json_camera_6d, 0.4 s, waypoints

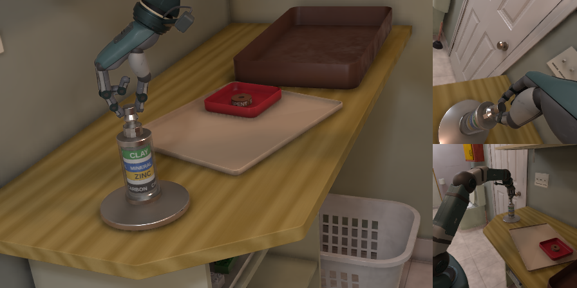R -144 -60 1058, 10 90 42, -99 14 -7, 7, tips 10 30 125, 19 60 126, 6 44 76. Base. Camera 565, -10 -90 -42
{"arm": {"position": [-0.144, -0.060, 1.058], "rotation": [0.125, 0.409, -0.904, -0.987, 0.142, -0.072], "gripper": 0.007, "thumb": [0.010, 0.030, 0.125], "index": [0.019, 0.060, 0.126], "middle": [0.006, 0.044, 0.076]}, "base": [0.000, 0.000, 0.000]}

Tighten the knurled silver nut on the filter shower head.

{"arm": {"position": [-0.144, -0.060, 1.058], "rotation": [0.124, 0.409, -0.904, -0.987, 0.141, -0.072], "gripper": 0.010, "thumb": [0.016, 0.027, 0.125], "index": [0.015, 0.063, 0.125], "middle": [0.006, 0.044, 0.076]}, "base": [0.000, 0.000, 0.000]}
